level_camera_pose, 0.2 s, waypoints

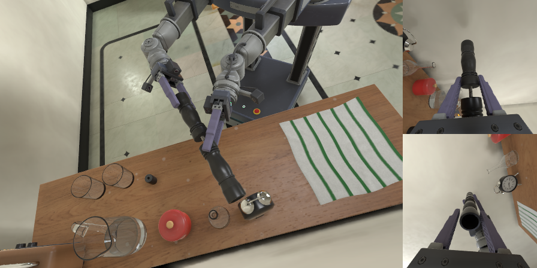R -133 428 293, 44 0 -90, 49 84 24, 48. L -67 427 164, -28 0 -96, -1 -100 0, 40. Camera 723, -18 89 43, 98 20 0
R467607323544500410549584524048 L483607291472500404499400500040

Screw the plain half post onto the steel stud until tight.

R467607323544500410519598510006 L483607291472499404499400501030
